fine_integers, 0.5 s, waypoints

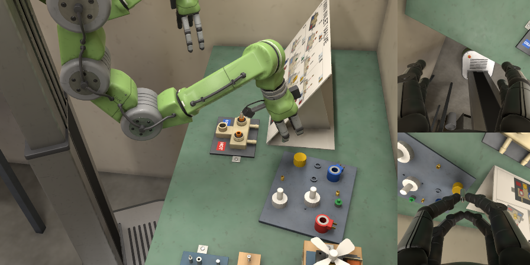R 500 -246 123, 30 -1 -95, 4 100 0, 5, tips 18 -12 147, 18 9 147, -18 6 146, -18 -6 146. L 348 205 190, 0 0 -100, 0 -100 0, 126, tips 18 74 147, 18 -74 147, -18 -74 147, -18 74 147. Base. Camera 136 -987 908, 12 72 -69, 96 -25 -9
50029,-24603,12298,564,28331,-93,521,1843,-1185,14685,1842,936,14711,-1842,635,14589,-1842,-580,14579,34824,20550,19022,-31405,-4,45,12610,1842,7400,14657,1842,-7408,14654,-1842,-7408,14654,-1842,7408,14654,0,0,0

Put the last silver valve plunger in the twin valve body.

41424,-14433,10915,2039,28357,-335,0,1842,-544,14445,1842,-119,14293,-1842,48,14306,-1842,16,14303,34839,20594,19022,-31404,-4,48,12610,1842,7401,14657,1842,-7408,14653,-1842,-7408,14653,-1842,7408,14653,0,-1,-1
